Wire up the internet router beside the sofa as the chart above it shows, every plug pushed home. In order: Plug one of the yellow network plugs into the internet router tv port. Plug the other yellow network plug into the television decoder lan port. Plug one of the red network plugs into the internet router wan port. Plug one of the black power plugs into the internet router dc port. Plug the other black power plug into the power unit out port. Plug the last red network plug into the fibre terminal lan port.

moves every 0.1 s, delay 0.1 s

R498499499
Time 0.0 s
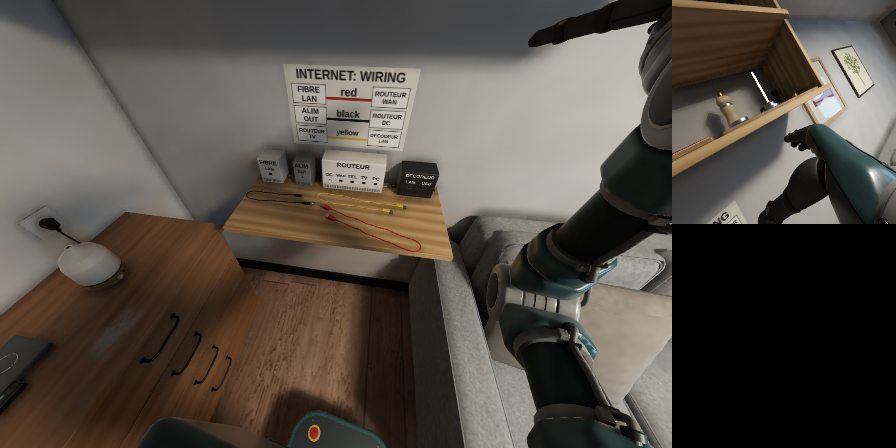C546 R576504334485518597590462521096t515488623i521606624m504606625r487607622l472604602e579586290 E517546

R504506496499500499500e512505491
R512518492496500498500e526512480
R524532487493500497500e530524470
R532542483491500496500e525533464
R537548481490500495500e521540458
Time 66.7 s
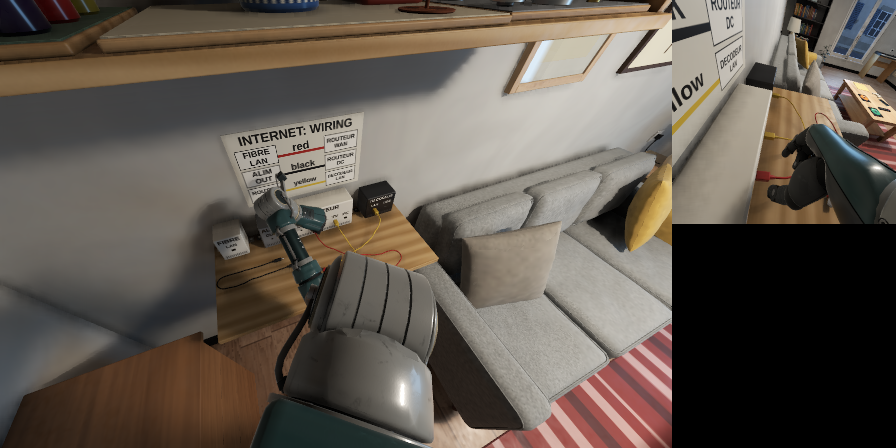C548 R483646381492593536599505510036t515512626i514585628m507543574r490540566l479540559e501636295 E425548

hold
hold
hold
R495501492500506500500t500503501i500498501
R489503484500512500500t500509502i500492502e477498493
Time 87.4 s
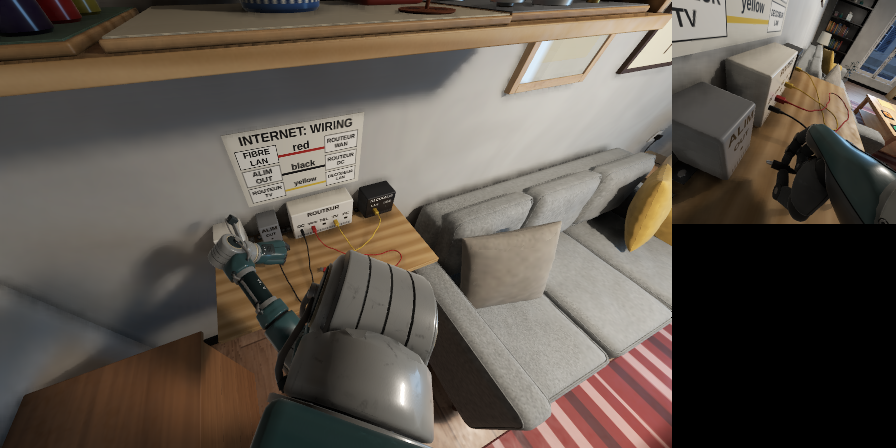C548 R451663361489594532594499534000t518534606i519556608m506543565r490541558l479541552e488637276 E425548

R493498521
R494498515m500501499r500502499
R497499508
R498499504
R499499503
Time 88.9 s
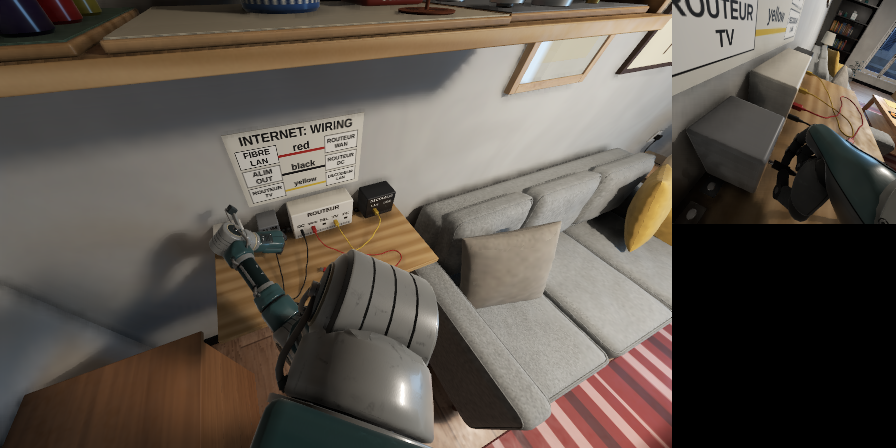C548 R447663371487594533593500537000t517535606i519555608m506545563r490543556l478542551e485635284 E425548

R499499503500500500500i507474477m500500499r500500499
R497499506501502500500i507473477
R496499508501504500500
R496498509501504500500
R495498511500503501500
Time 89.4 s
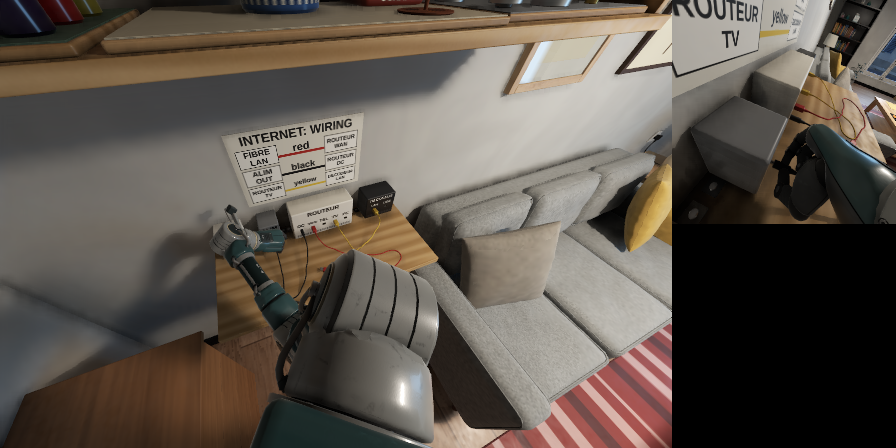C548 R447663373488594533593500536000t517536606i518556609m506545563r490543556l478542551e484635286 E425548

R495497513
hold
R497499509501500500500
hold
hold
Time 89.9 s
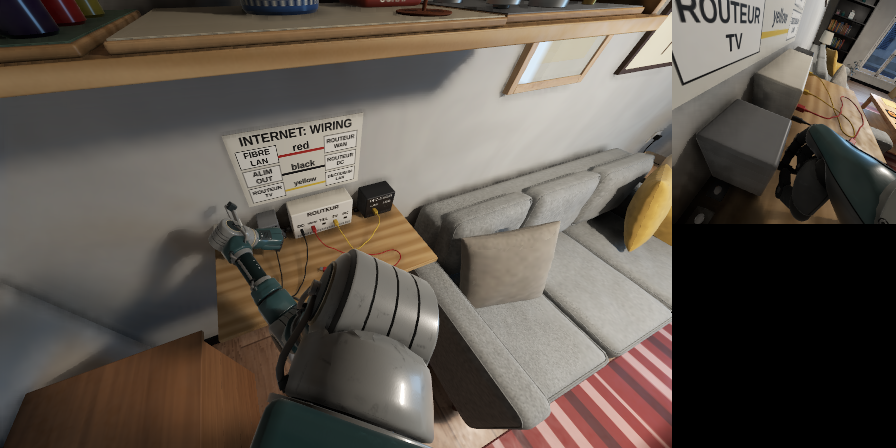C548 R446663375488594533594500533000t515537606i518556609m506545563r490543556l478542551e482634288 E425548

R498499507t505521486i505478484
R499499505t502508496i502491496
R499499504t500499500i500501500
R499499503
Rt501498500i499502500
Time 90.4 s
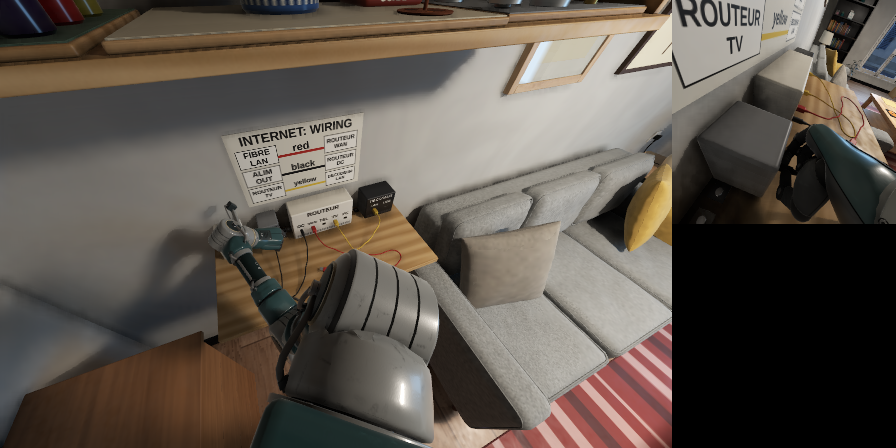C548 R446663374488594533594500533000t514536606i519556609m506545563r490543556l478542551e482634287 E425548

R501498498t501497500i500502500
R503486493t501494501i499506499m500499502r500499501l500499501
R506473487t502490501i499511499m500499506r500499502
R508467482t502494501i499508499r500498506l500499503
R509472479m500500506r500499504l501498506
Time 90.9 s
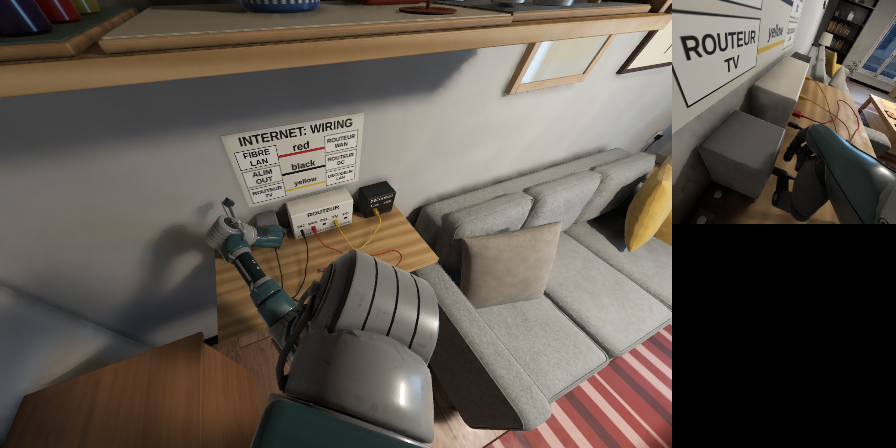C548 R447656371488594533594500533013t516527606i517566608m506544566r490542557l478541552e483634285 E425548

R506483485m500500506e504503496
Ri500499500r500498503l500500503e503501501
R501499499m500500503r500498503l500500502
Rm500500502r500499503
Rr500500502
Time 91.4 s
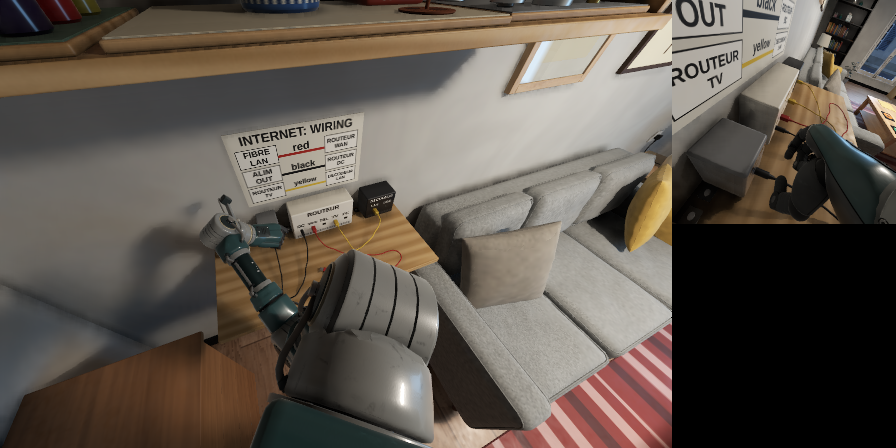C548 R449650367488594533594500534014t517526607i517567608m506544573r490539564l478540558e484635283 E425548

Rt500500501i499501502
Rt501494508i498509510
Rt502480516i498523516
Rt501469516i499531514r500501501
Rt498470508i500525506l501500501
Rt497480501i501515499
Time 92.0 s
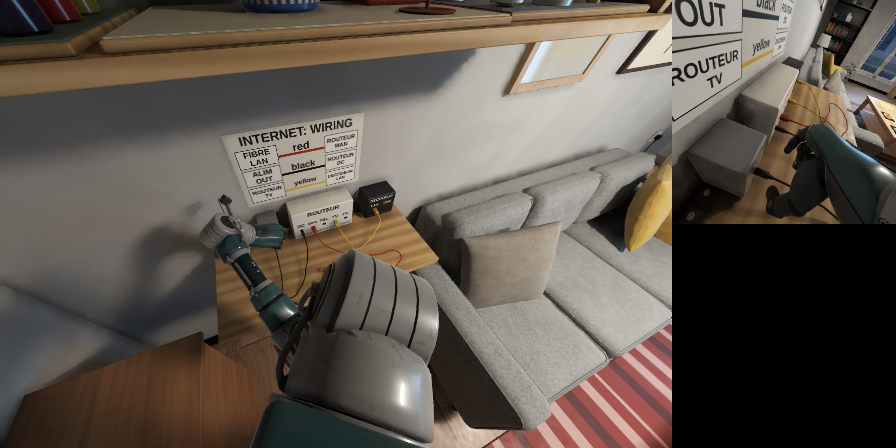C548 R449650367488594533594500533044t519508623i515590625m506544574r490539565l478539559e484635283 E425548

Rt497491498
hold
hold
R512495494501494500500t500507501i500494501
R526491488501487500500t500513502i499489502
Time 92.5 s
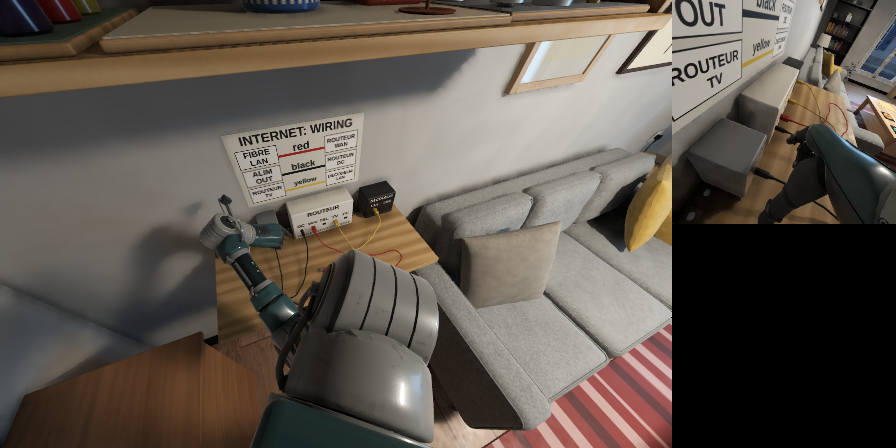C548 R449650367488594533594500533071t515488623i515605624m506544574r490540566l479539560e484635283 E425548

R541490483500480501500t500514501i500489501
R549492481500475501500i500488500e566514479
R553496480501472501500i500489500e578509476
R555499481501472501500t500503499i500489500e592499479
R555502482501472501500t500508500i500488500e601487481
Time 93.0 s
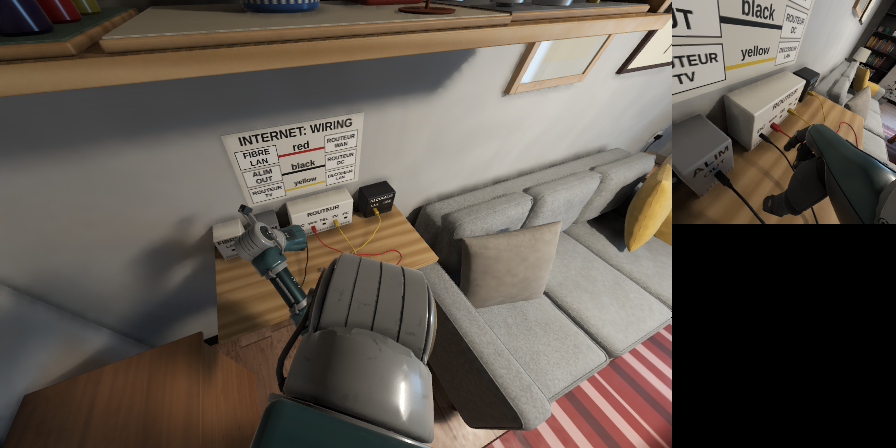C548 R468647359476593528577500564047t515504625i515588625m506544574r490540566l479539560e511641274 E425548

R555503482501472501500t500512500i500489500e601475477
R554504482500472501500i500488500e593464470
R550505483500473501500t500509500i500489500e585453470
R541511486501476501500t500509500i500494500e579443481
R531518489501479501500t500510500i500496500e564445491
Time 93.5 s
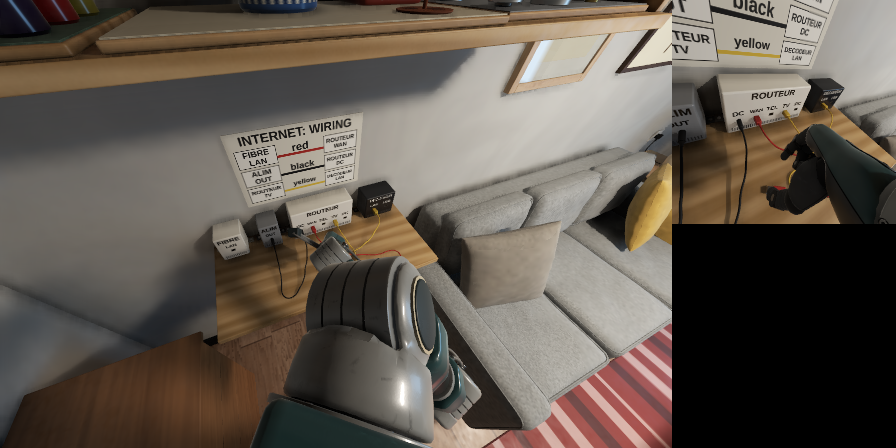C548 R493649351465593514537500593026t515516624i515570626m506544574r490540566l479539560e557627261 E425548

R517524494500485501500t500503500
R504526498500491501500t501505499i501491498m500500499r500500499l500500499
R497518499t500502500i500499500m500499500r499500500l500499500
Rt500504499i500497499
Rt501512497i501491497m500500498r500500498l500500499
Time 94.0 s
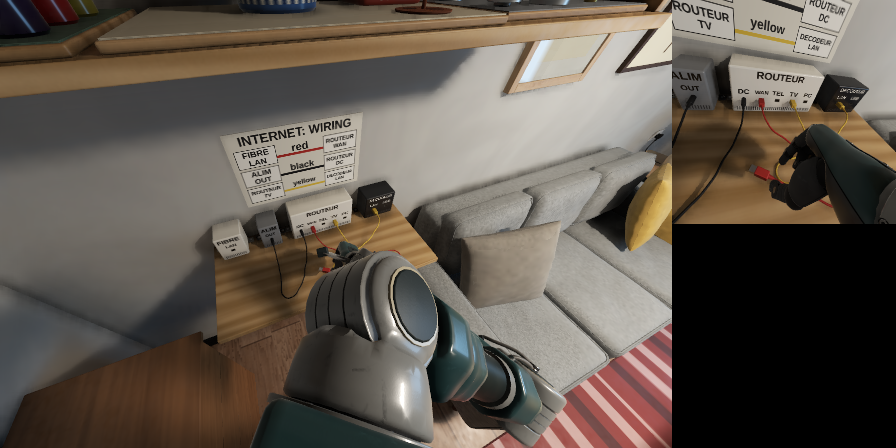C548 R500659348461592506515500599014t515524624i516563625m506544574r490540566l479539559e574613259 E425548

Rt499500500i500501500m500501500r501500500l500501500
Rt500507499i500495499m500500499r500500499l500501499
Rt499496502i498508502m500500501r500500501l500500501
Ri499505501
R497501501
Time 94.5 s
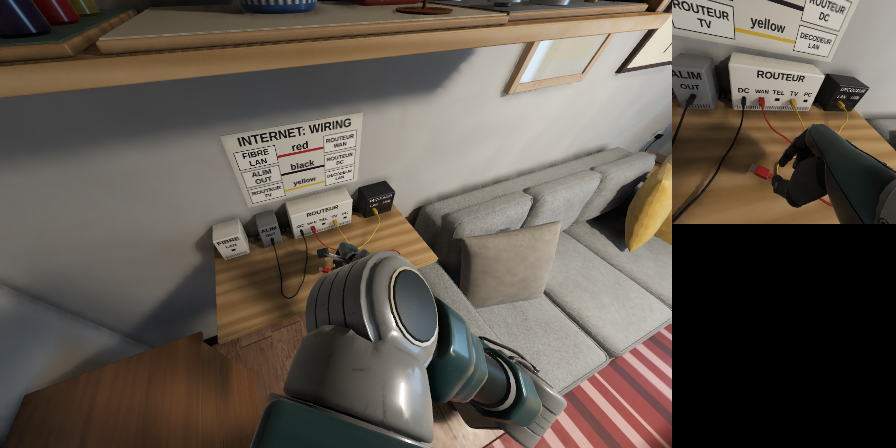C548 R501659348461592506515500599005t515532623i516560624m507543573r490540565l478540559e574613258 E425548

hold
hold
hold
R491510500t500498500i500503500
R485520500499501499500t500497500
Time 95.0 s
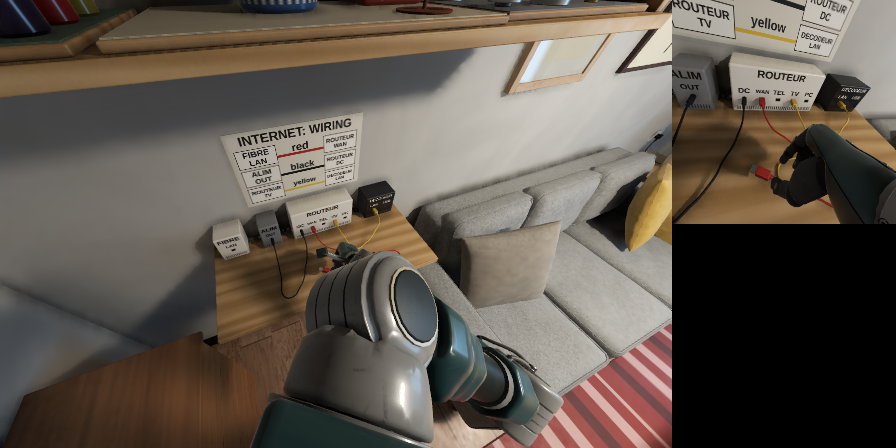C548 R500660348461592506515500599011t515528625i515565625m507544574r490540566l478539560e573613259 E425548

R484523501
R489519500
R494513500
R497508499
hold
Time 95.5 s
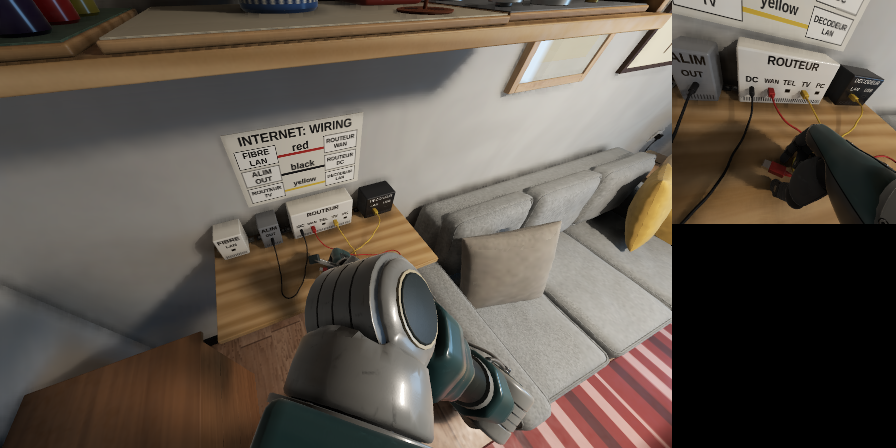C548 R495669348462592506516500599015t515525625i515568625m507544574r490540566l478539560e567620259 E425548

R499503499
R498503500500500500500
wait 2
R499502499t500506500i500496500
R499501499
Ri500496500
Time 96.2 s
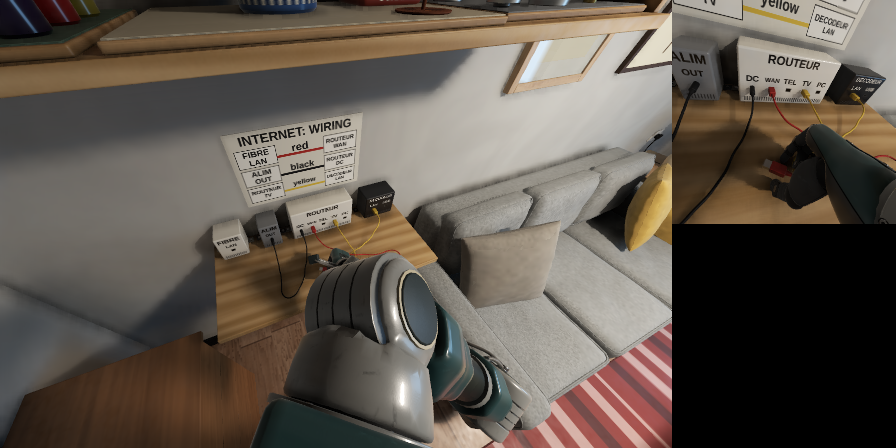C548 R495669349461592505515501599015t515526624i515567625m507544574r490540566l478539560e567620260 E425548

Rt500506499i500496500
R499501500t499505500i500496500
Rt499505500i500496500
Rt499504500i500495500
Rt499506499i500495500
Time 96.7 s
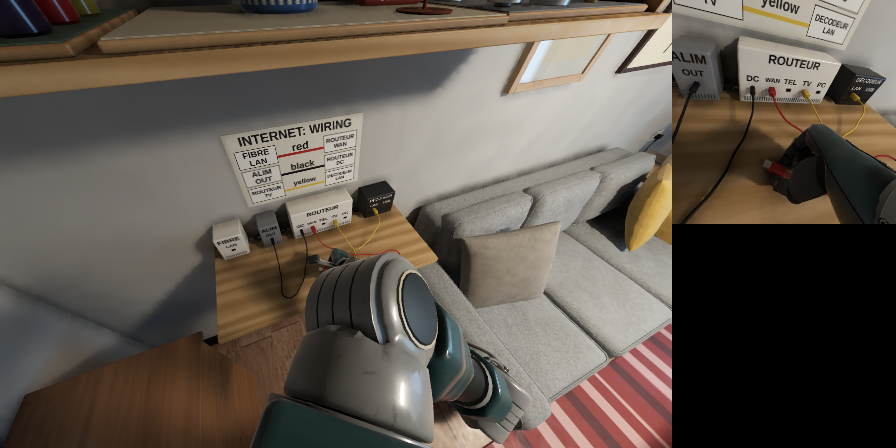C548 R495669349461592506515501599006t516531625i515561625m507544574r490540566l478539560e567620259 E425548

Rt499503499i500499500
R498499500t500512497i501491497m500500499r500500499l501500499
R495489500500501500500t501521492i503482492m500500497r500500497l501500497e504497508
R490475500500503500500t503527489i505475489e510494519
R480463499500507500500t502519493i503483493m500500497r500500497e508496532
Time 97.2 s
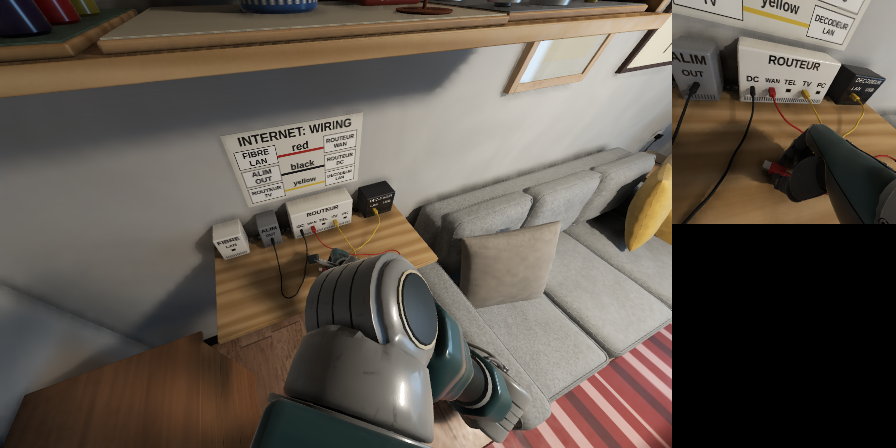C548 R494668349461592506516501599002t515534625i516559625m507544573r490540565l479539559e567620260 E425548

R469461498500511499500t502515495i503485494m500500497r500500497l501500497e497504545
R454469496500515499500t502517494i503483493m500500497e475519552
R444480494500519499500t503520493i504480492m500500497r500500497e447535544
R439489492499522499500t503522491i504478490m500500497r500501497l500500498e424544530
R437494491499523499500t503525490i504476489m500500497l500500498e411541519
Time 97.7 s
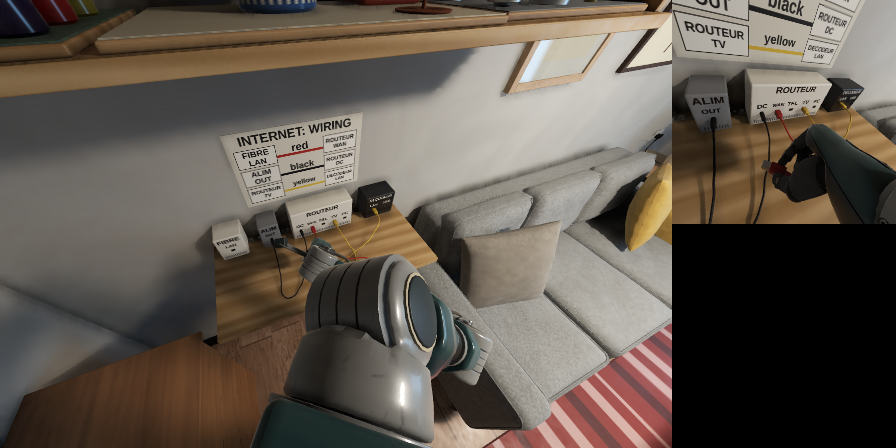C548 R478652348464592514536500593002t515535624i517559625m507544568r490540560l479539555e559626279 E425548

R436497491499523499500m500500497r500501498l500501498e407531513
R437497491500522499500m500500497r500501498e407520509
R438497492500522500500l500501499e410510504
R439498492499522500500e413501501
R442502494499522500500m500501499r499501499l500501499e417494494
